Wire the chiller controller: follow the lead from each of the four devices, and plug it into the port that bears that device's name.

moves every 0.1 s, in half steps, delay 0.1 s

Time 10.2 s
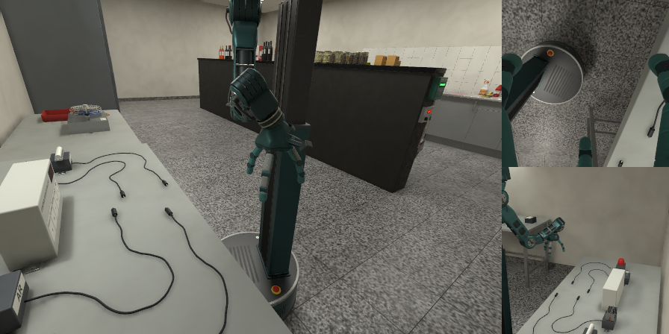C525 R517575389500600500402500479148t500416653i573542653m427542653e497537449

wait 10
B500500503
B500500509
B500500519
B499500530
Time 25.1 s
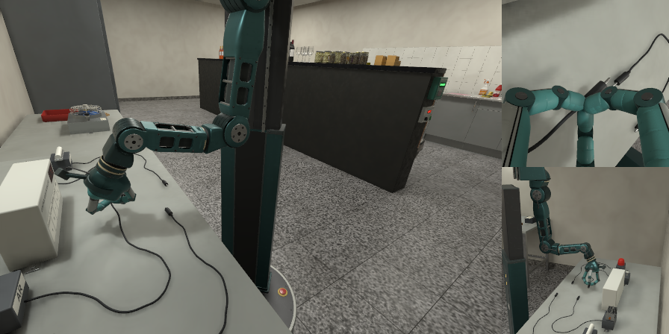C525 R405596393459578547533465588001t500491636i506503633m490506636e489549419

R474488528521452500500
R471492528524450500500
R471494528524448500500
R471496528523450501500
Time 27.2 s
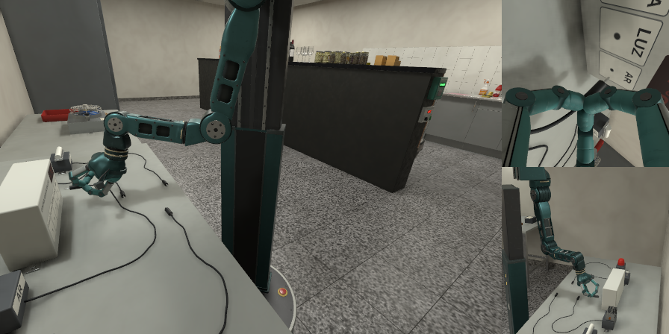C525 R376596409421561499440423523001t500491637i505503634m491505637e477548421

R494504495503502497500
R493502496504502495500
R493502496
R491500495501502498500
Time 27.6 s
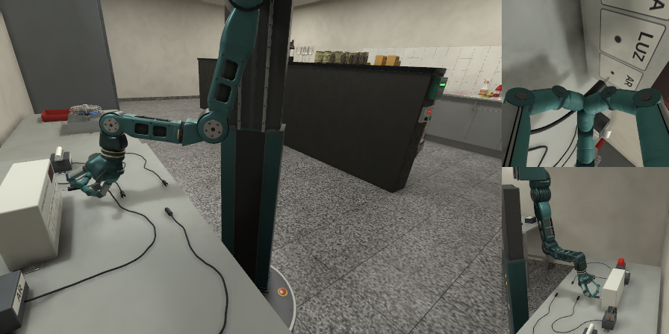C525 R375596408422563501439424522001t500491637i505503634m491505637e475547420

R494500495
R494500495
R492500493
R491500495
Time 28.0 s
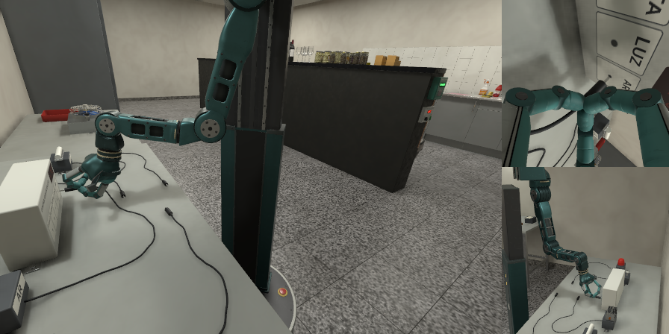C525 R374596407423563502439424522001t500491637i505503634m491505637e473547420

R491500495
R490498494
R489498491
R488498490t500515489i487493489m518490484
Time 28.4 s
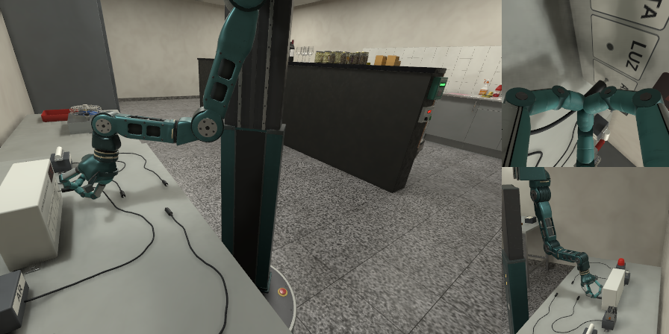C525 R372596406423563502439424522001t500491637i505503634m491505637e471546419

R487498491t500516488i486492487m519489482
R484496489t500518486i484491485m521488480
R482494487m521488479
R478494486
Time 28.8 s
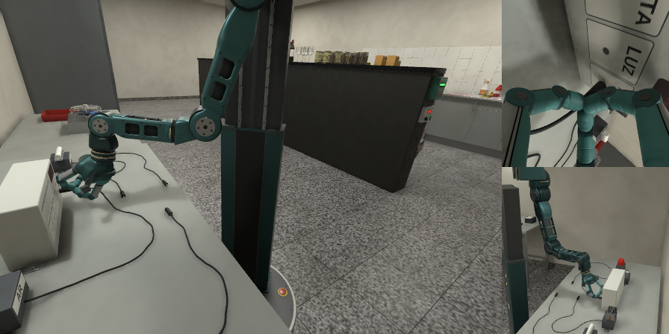C525 R371596405423564503438425522001t500491637i505503634m491505637e469545419

R479496485
R480494486499498502500
hold
hold
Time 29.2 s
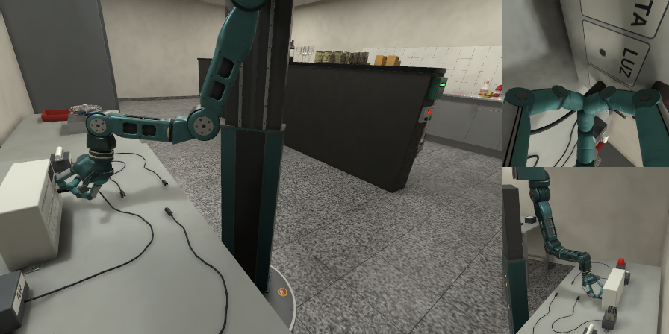C525 R370596405424564502438425523001t500491637i505503634m491505637e468545418

R488496490
R492496493
R498498499
R504498501
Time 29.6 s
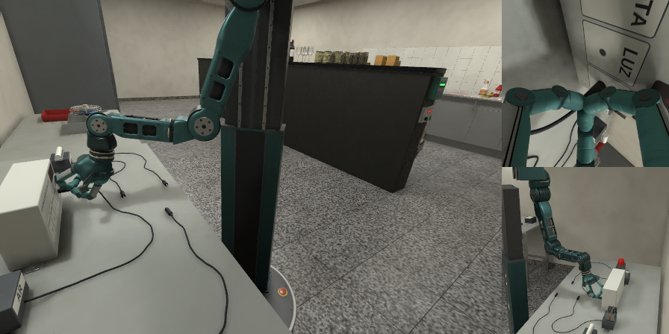C525 R370596405423564502438425522001t500491637i505503634m491505637e469545419

hold
Ri484491484m522488478
hold
hold
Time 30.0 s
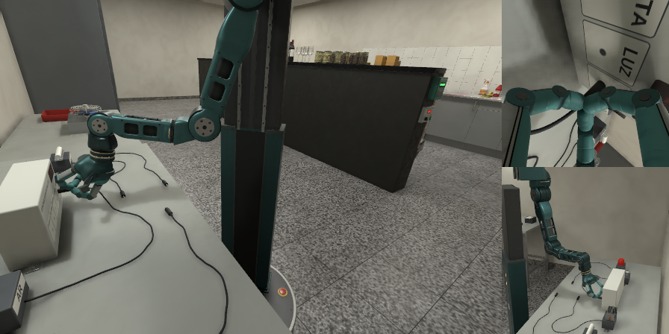C525 R370596405423563501438424522000t500491637i505503634m491505637e470546419

Rt500516487i486492486m520489481
Rt500507493i495497494m510494490
Rt500496498i506503501m499501497
Rt500492499i510506502m494503499
Rt500491500m493504500
Rm494504501
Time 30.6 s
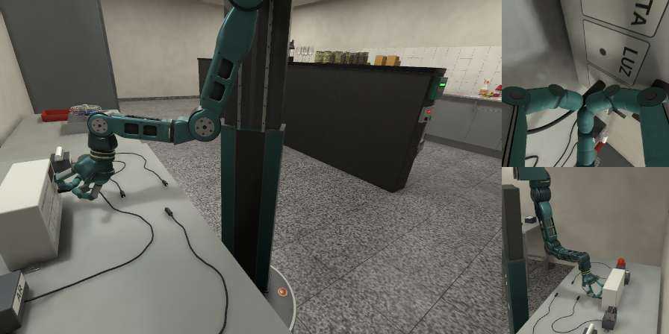C525 R371596405423564501438425522010t500486636i511506635m488507636e470545419

Rt500498500m498501500
hold
R505500504t500501500
R515496510
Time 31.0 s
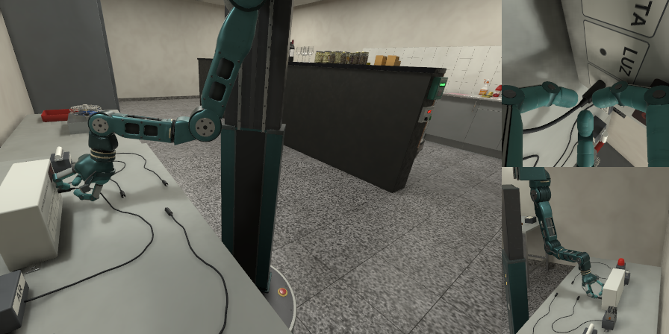C525 R371596405423563502438424522019t500482636i515509636m485509636e470546419

R521484518498496499500t500498500i503501500m498501500
R520470523498486496500
R518464528498472493500
R517470533498458490500t500499500
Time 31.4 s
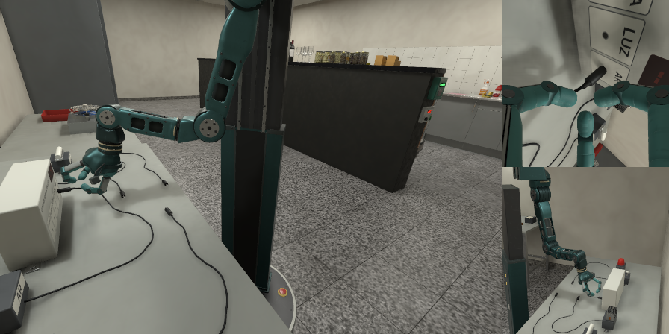C525 R375592409424565495435426518022t500481636i517510636m483510636e473547421

R514480536498448487500
R511492536496444486500
R513502534497442485500
R512506532500442484500
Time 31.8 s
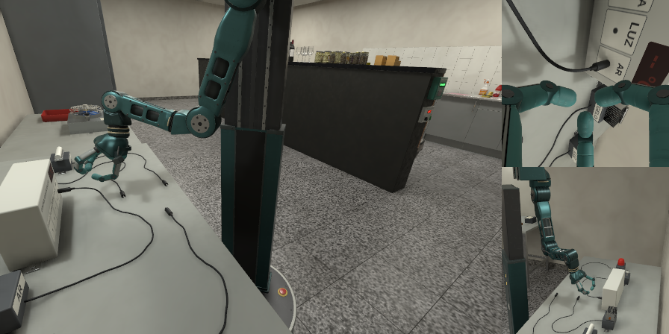C525 R379589417440572464426433490024t500480636i518510636m483510636e465544427

R514508530502440486500
R515512529503440484500
R519512527504440483500
R522512524506442481500
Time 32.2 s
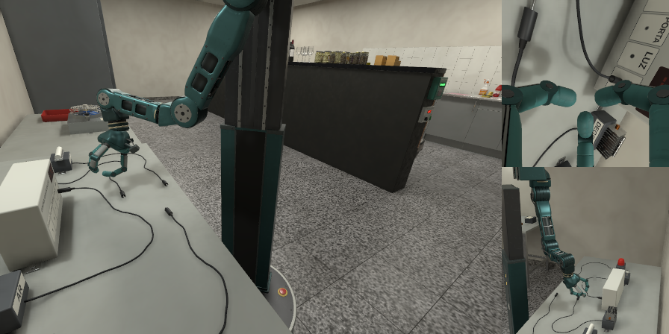C525 R382591422466577446429441461024t500480636i518510636m483510636e456540431

R526510519508442478500
R528510513510442477500
R530508508508448478500
R530508502508456478500
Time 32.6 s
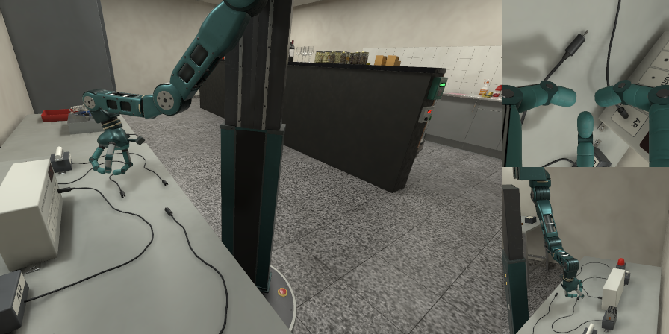C525 R389593426502582443444454431024t500480636i518510636m483510636e443531434

R527508497506466481500
R524508494505478485500
R518506494505488491500
hold
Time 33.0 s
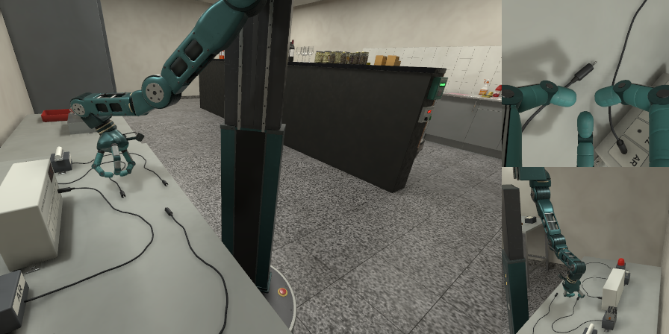C525 R395595425525583450456464418024t500480636i518510636m483510636e437526431

hold
hold
R504508493
R510516485498502499500
R513524482
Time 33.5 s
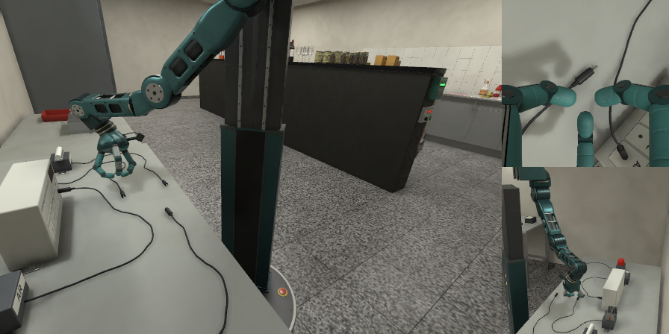C525 R396596425526583450456464417024t500480636i518510636m483510636e437526430

R510530482500502500500
R509532487500502500500
R508530491
R504526495
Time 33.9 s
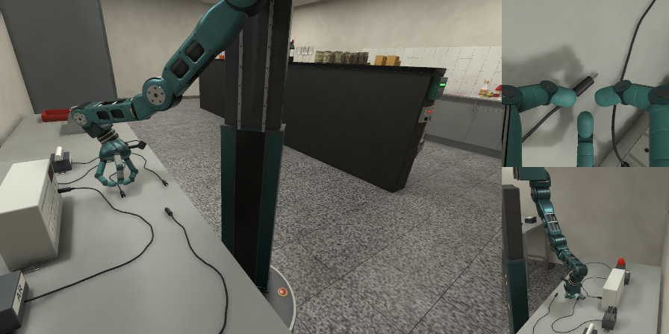C525 R398602421526582450455464418024t500480636i518510636m483510636e438527429

R501524496
R500520497
R501514498
R501512498
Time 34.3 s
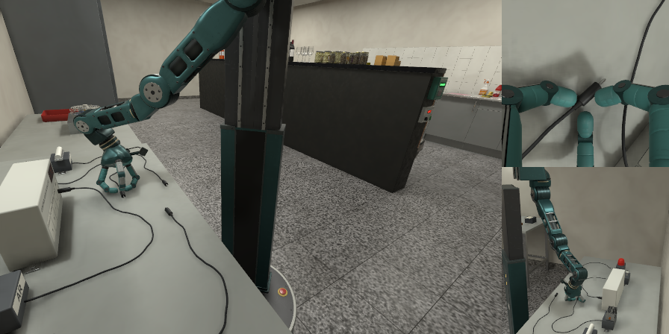C525 R399606420526582450455464418023t500481636i518510636m483510636e436525429

R500510497500500500500t500497502
hold
Rt500496503
Rt500500502i498499500m502499500
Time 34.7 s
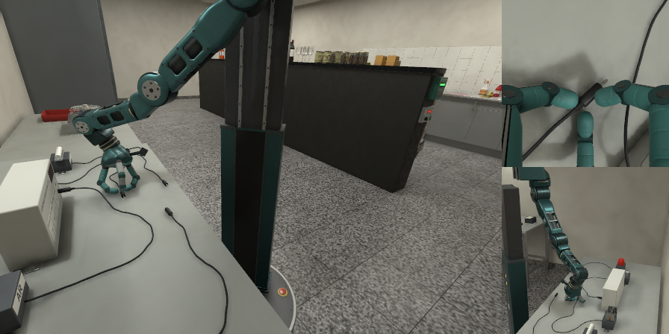C525 R399607420526583451454466418022t500482635i518510636m483510636e435524429

R500510497496500502500t500503502i496498500m504498500
Rt500504501
Rt500504501i496498500m504498500
Rt500503501i496498500m504498500
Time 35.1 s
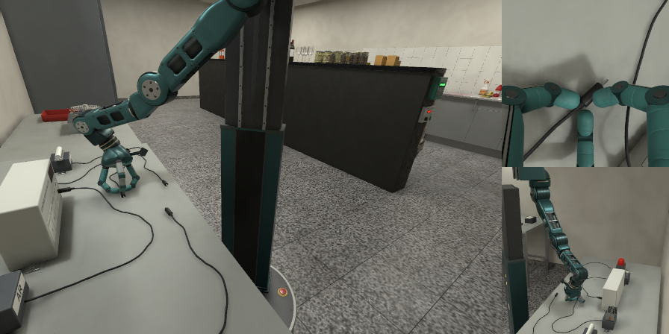C525 R399607421526583451454466418016t500485635i515509636m486508636e435524429

Rt500503502i496498500m504498500
Rt500503502i496498500m504498500
R503506497t500498502i496498500m501500500
Rt500500499i498499498m504498497
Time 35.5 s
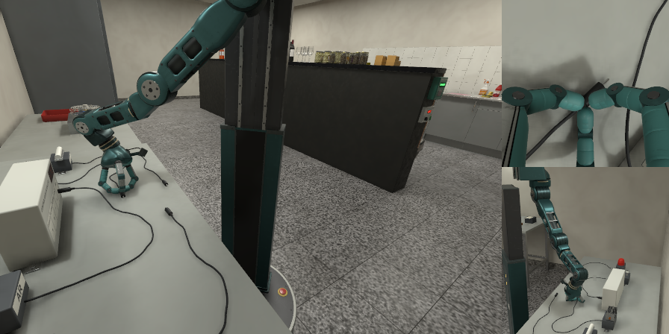C525 R399607421526583451454466418008t500489636i511507636m489507637e435524429

Rt500501498i497498498m505497496
R503506497t500502498
R503498497i499499500m505497496
R501490498t500503498i499499500m506496495
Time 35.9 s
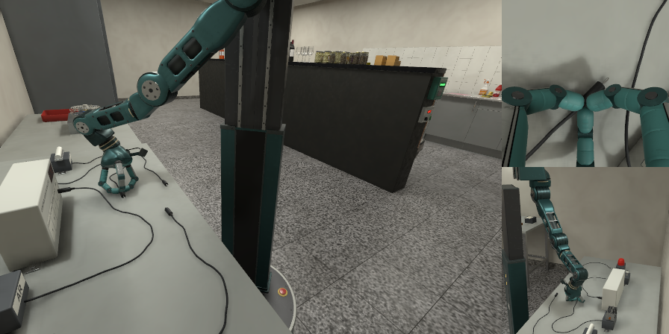C525 R399607420526583450454465418006t500489635i509505634m489506637e435524429

R500480500m506496495
R502474501m506496495
R503472500t500504498i496498498m506497496
R501472498
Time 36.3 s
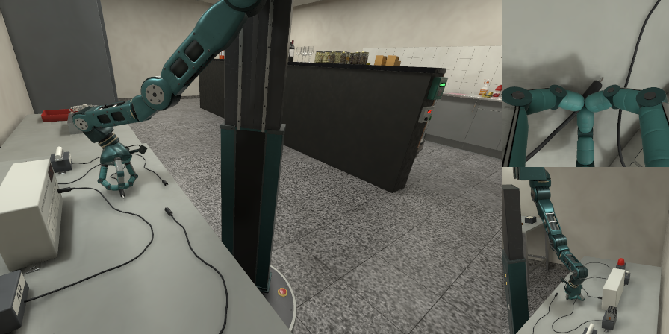C525 R399604420526583450454465418004t500489635i508505634m490505636e438527429

R501484498
R500494500t500504498i498499499
hold
hold
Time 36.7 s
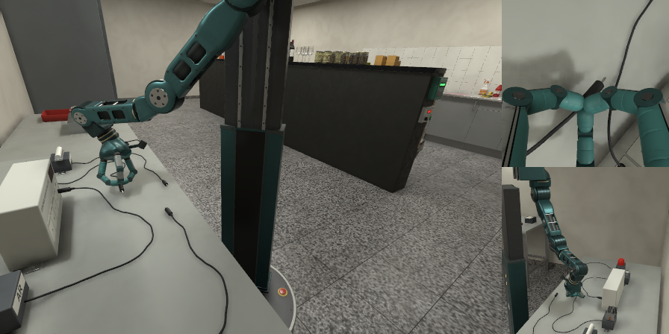C525 R399600420526583450454464418002t500490636i506503633m491505636e440529428

R500496500
R500482500e500482500
R500466500e500464500
R500458500e500454500
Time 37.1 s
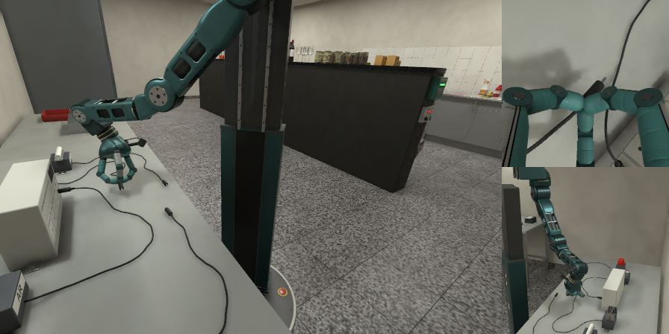C525 R399597420526582450454464419002t500490636i506503633m491505636e440528429

R502462501e500458500
R502474501e500470500
R500490500
hold
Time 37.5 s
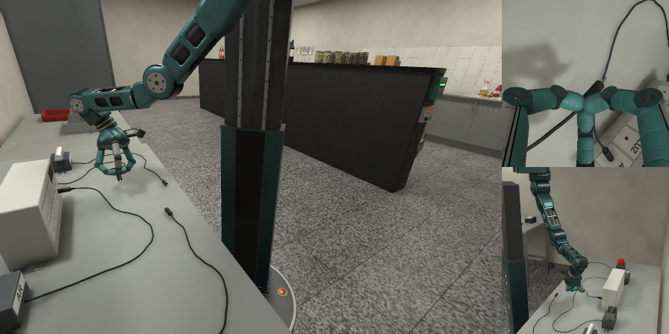C525 R399590420526583450454464418002t500490636i506503633m491505636e440519429

hold
hold
hold
R499496492498508496500t500505497i497498498m508495495
R497494482497516492500t500509494i492496494m512493490
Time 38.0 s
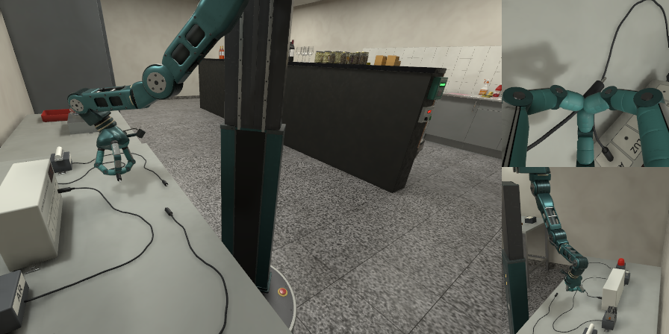C525 R399590420526583450454464418002t500490636i506503633m491505636e440519429

R496496470496526486500t500511493i490494492m515491488
R500500457493536481500t500511492m515491487
R501504446490544478500i490494492
R505506441490550478500t500513491i489493491m517490486
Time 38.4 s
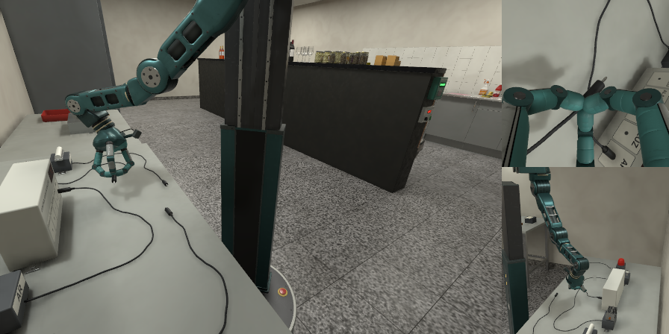C525 R399590414523578442437467430001t500490636i505503633m491505636e435515429

R508508438491550477500t500514489i487492488m518489483
R509508437490550475500t500516488i485491486m520488481
R509508437490550475500t500517487i484491485m521488479
R509510437490552475500
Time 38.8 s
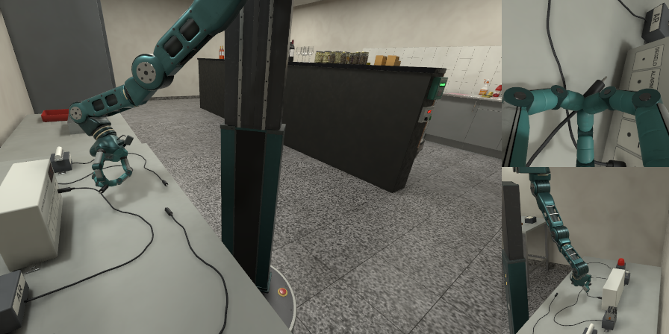C525 R400591400513571430411477460001t500490636i505503633m491505637e433513428

R511512438490552475500
R512512439490550475500
R512512439490550475500
R512512439490552475500
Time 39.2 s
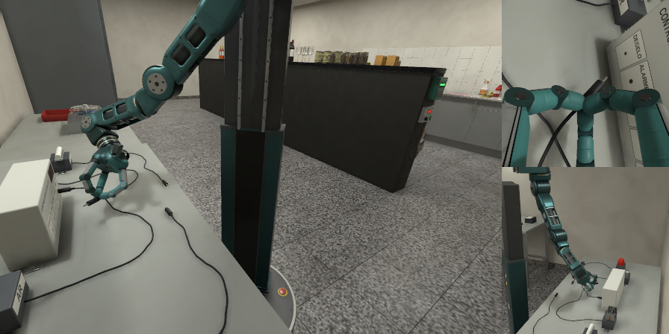C525 R401593387498565424400493497001t500490637i505503633m491505637e441521427

R512512439490554475500
R511510444490552478500
R508506451491546479500
R505504460493540484500
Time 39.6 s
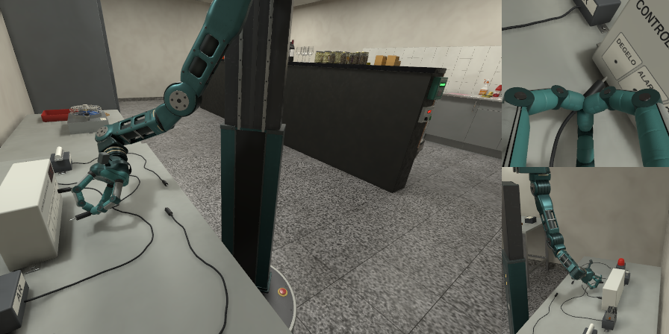C525 R403596374480562424407512534001t500490637i505503633m491505637e456531423

R500502469493532489500
R497502479495522493500
R495500490497512497500
hold
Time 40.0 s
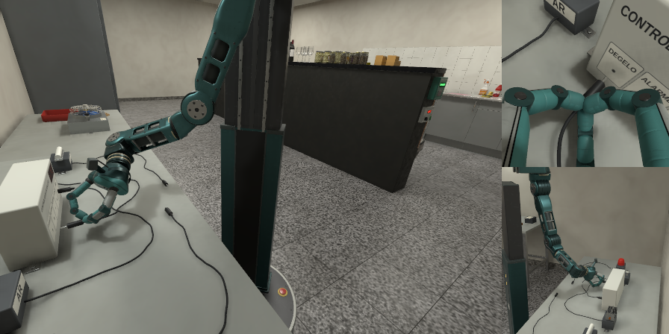C525 R403596367468561428419522554001t500490637i505503633m491505637e466535421

hold
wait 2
Rm522487479
hold
hold
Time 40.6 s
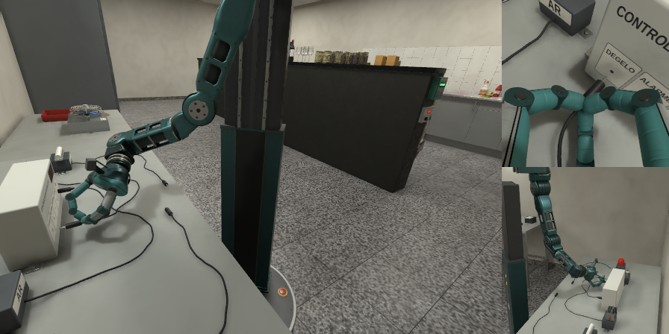C525 R403596367467561428420523556001t500490637i505503633m491505637e466535421

Rt500517486i483490484
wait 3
Rm522487478
hold
hold
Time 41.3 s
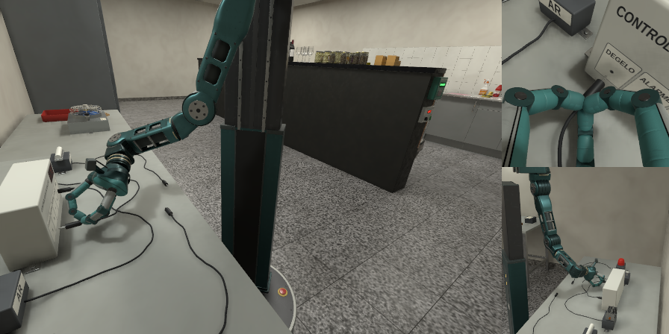C525 R403596367467561428420522556000t500490637i505503634m491505637e466535421

hold
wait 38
R498500499
R497500497501502498500
R497500497
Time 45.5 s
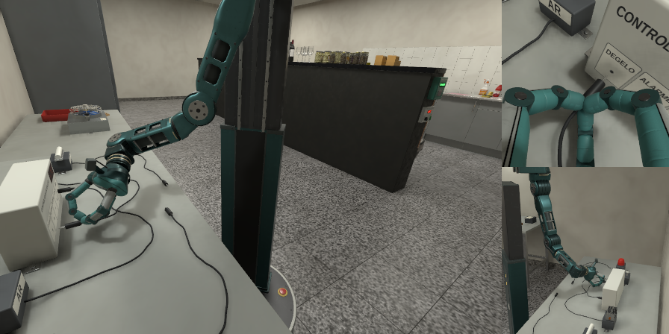C525 R403596367467561428420522556000t500490637i505503634m491505637e466535421

R497500497
R495500496
R491500495
R491500495
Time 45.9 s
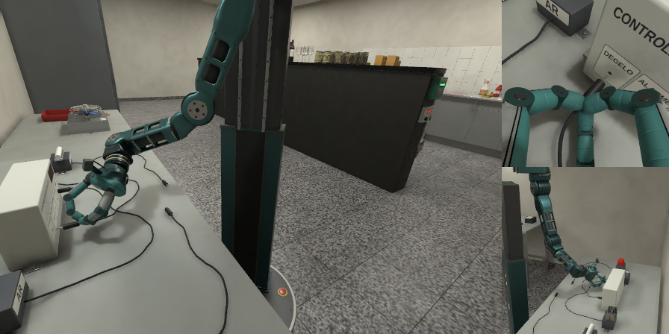C525 R402596366467561428421523556000t500490637i505503634m491505637e465534421

R491500495
R491500495
R494500495
hold
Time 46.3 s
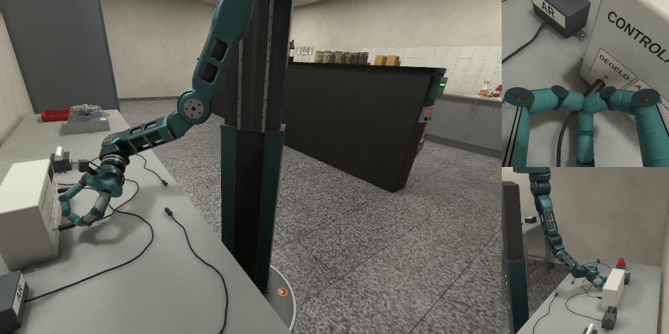C525 R400597365467561428421523556000t500490637i505503634m491505637e463534421

hold
hold
R497500500
hold
hold
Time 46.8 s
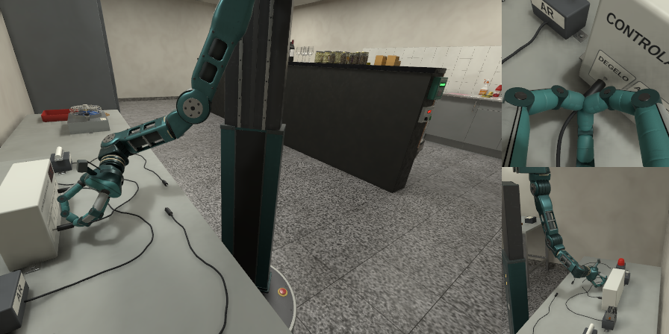C525 R400597365467561428421523556000t500490637i505503634m491505637e462533420

hold
hold
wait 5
R495500496501500498500
R490498494
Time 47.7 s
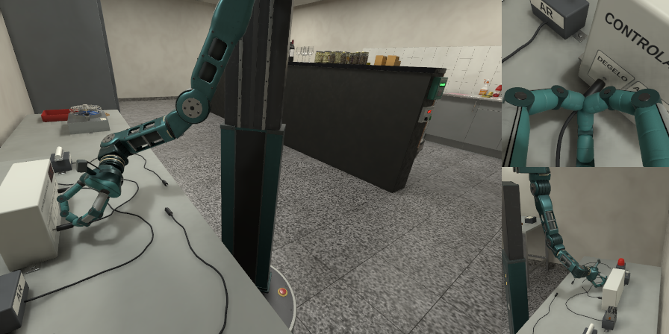C525 R399597365467562429421523556000t500490637i505503634m491505637e462533420

R487498491
R485498490
R484496489
R479496487
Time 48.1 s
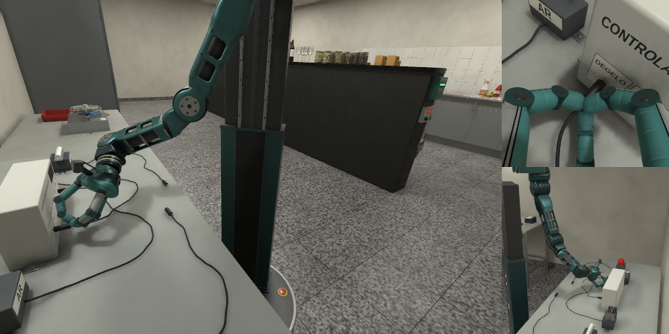C525 R398596364468562429421523556000t500490637i505503634m491505637e460532420

R479496487
R478496486
R476496485t500518486
R476496485500502503500
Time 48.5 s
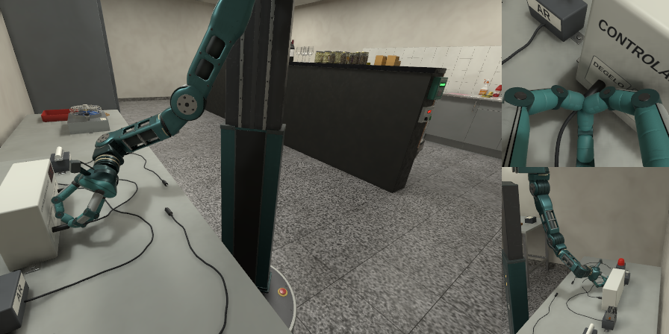C525 R398596363468563429421524556000t500490637i505503633m491505637e458531419

hold
hold
R482496490
R490498494
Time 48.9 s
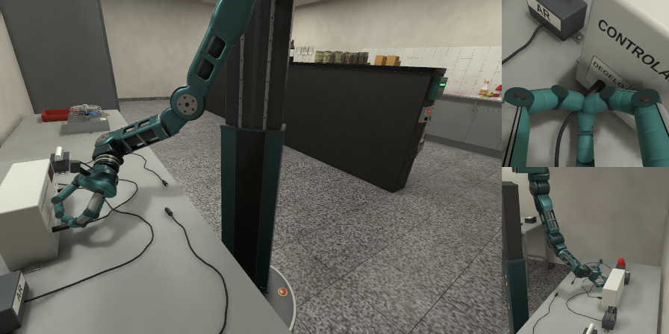C525 R398596363468563429421523556000t500490637i505503633m491505637e458532419

R494500498
R500500500
R502500501
hold
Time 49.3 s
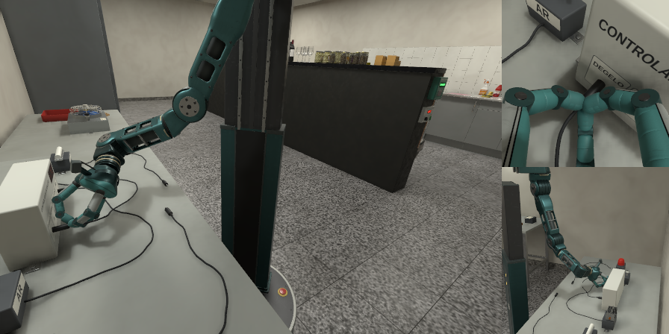C525 R398596363467562429421523557000t500490637i505503634m491505638e460532420

hold
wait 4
Rt500516487i485491486m520488480
Rt500507493i494497494m511494489
Rt500496498i506503501m498501497
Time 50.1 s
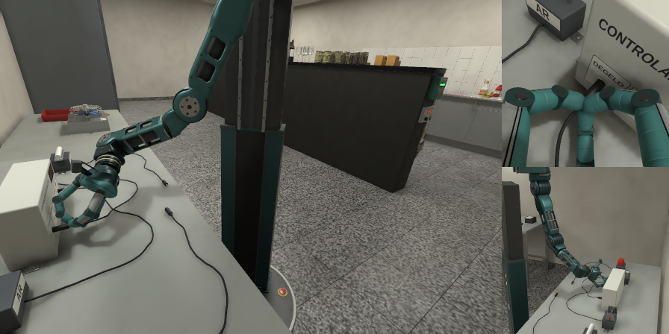C525 R398596364467562429421523557000t500490637i505503634m491505638e461533420

R502500501t500492500i510506503m494504499
Rt500492500m493504499
R502500501i507504502
Rt500498500
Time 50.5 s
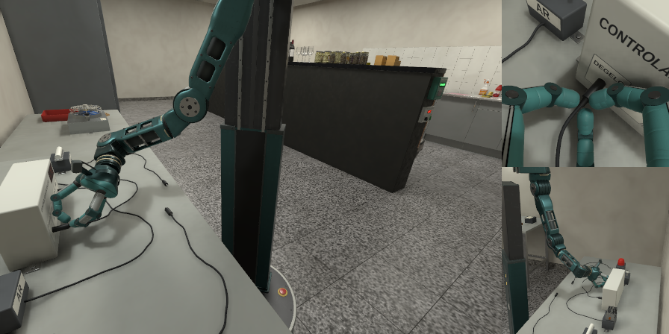C525 R398596364467562429421523557016t500483637i513508636m486508636e461533420

Rm499500501
R506498502t500501500
R513494509
R522488514503500497500t500498500i503501500m498501500
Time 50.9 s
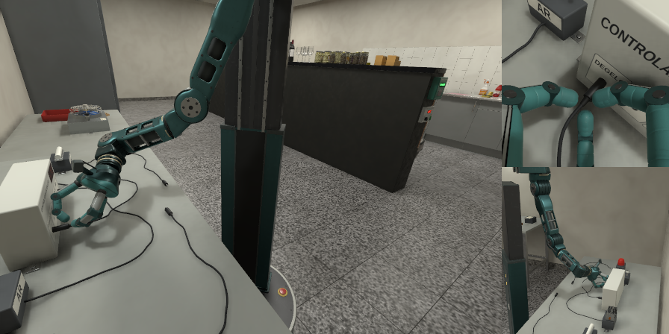C525 R399596364467562429421523557019t500482636i515509636m484509637e461533420

R524478512507498495500t500497500
R525472511518498489500
R529472512530498481500
R536474513539498476500
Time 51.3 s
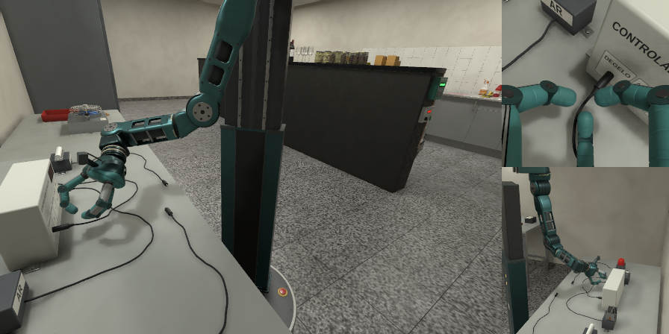C525 R404592367472571435422522558024t500480636i517510636m483510637e469536421

R539478513546500474500
R544482514551506475500
R546484513555510479500
R549488513557514483500
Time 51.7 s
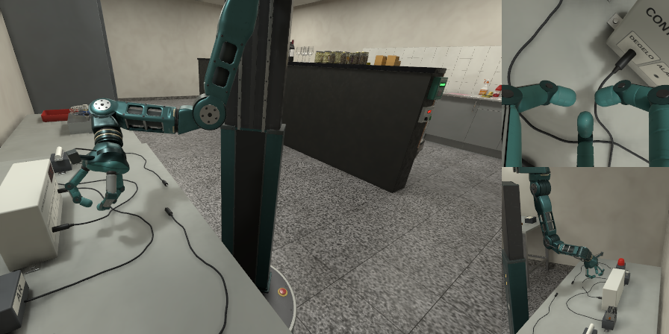C525 R413588371485592465427514566024t500480637i518510636m483510637e473537418

R549492513556520490500
R551496515554524496500
R554498514551528502500
R554500514549534508500
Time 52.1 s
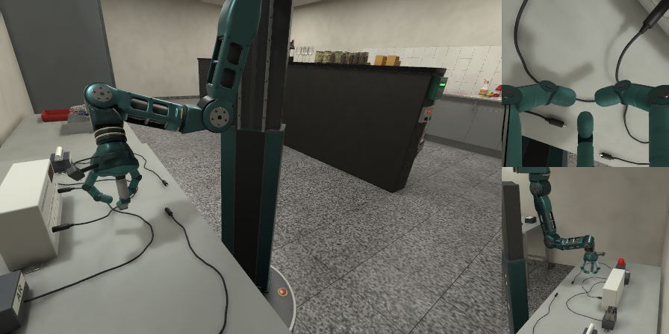C525 R425586376488599511440484578024t500480637i518510636m483510637e479538414

R555504516544538514500
R554506517537540521500
R553508519532542527500
R553510519522544532500
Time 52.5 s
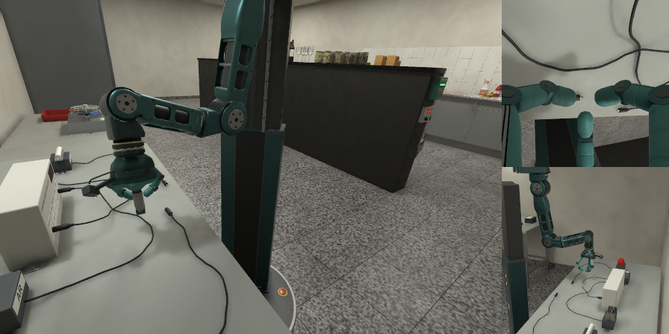C525 R435587380484590540464457583024t500480637i518510636m483510637e485539415

R551514520513546534500
R548516520503546537500
R543518521495546540500
R537520521487540536500
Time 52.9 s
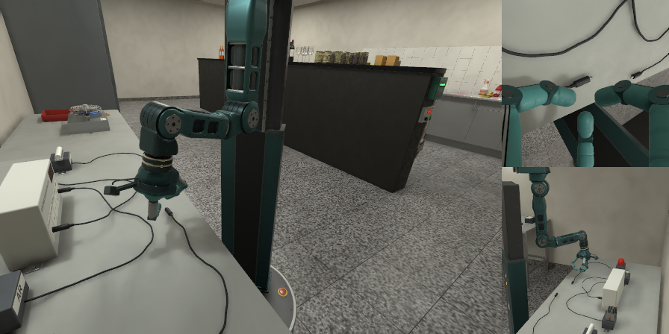C525 R446590384477582553506447585024t500480637i518510636m483510637e495540422

R528520519484534531500
R518520516484526525500
R508518512486516517500
R502514510492510509500
